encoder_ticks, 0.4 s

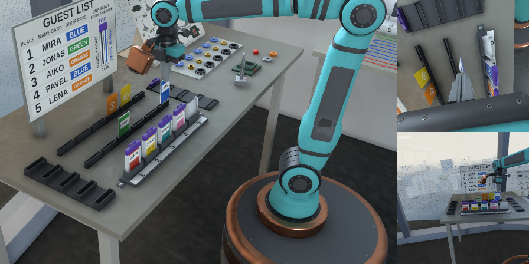R joints -16 -11 112 0 78 -69, 525 133 941, 0 0 -100, -100 9 0, 1. Camera -102 1331 1666, 32 -76 -57, -91 -42 6
1866,1926,3326,2049,2938,1262,1

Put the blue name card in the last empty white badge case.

1868,1824,3377,2049,2991,1261,0
